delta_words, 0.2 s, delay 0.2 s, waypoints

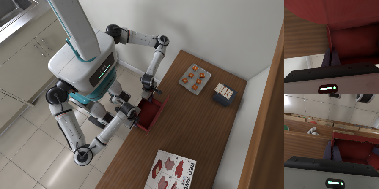R 4 985 198, 18 98 -11, 50 0 86, 6. L 109 989 376, 18 98 -11, -51 0 -86, 6. Base. Camera 1785, 4 92 39, 100 -4 0

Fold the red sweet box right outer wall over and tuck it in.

R right 1 down 2 tipaway 0 open 1 L down 1 tipaway 0 open 1 B537500500
